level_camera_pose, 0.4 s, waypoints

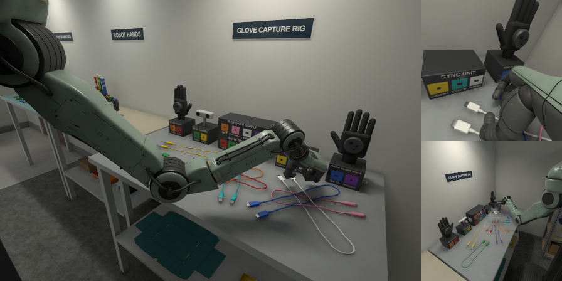R 323 429 662, -4 94 34, 99 -1 14, 19, tips 22 30 129, 23 82 130, 8 53 89, -13 48 79. Base. Camera 467, 0 40 92, 100 -1 0
R581607415496594534599499514019t500500500i500500500m500500500r500500500 B500500500

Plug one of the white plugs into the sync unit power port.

R581608416497594534599498514019t500500499
